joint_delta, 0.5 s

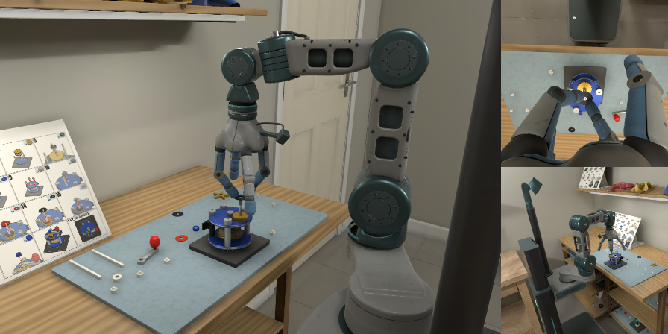R joints 60 -77 -8 111 1 77 -31, 417 -64 155, 0 0 -100, 68 74 0, 10, tips 0 -14 158, 97 0 156, 0 15 158, -98 0 155. Torso joints 522. Base. Camera -105 641 507, 55 -77 -32, -81 -58 2

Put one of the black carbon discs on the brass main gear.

R502499503512499485500490t500510495i500500500m500484491r500500500 B500500500
